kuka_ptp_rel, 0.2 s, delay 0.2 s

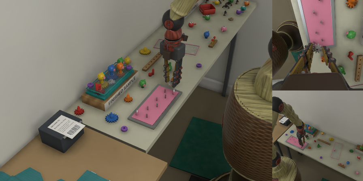R joints 11 2 39 113 1 27 -80, 444 -59 77, -2 -2 -100, 93 -37 -1, 31. Torso joints 208. Base. Camera 247 1080 931, 23 -75 -62, -96 -28 -2

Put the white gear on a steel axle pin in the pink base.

PTP_REL {A1 -5.42, A2 1.80, A3 -0.15, A4 -1.88, A5 -0.46, A6 0.42, A7 6.99}
GRIP(21.4)
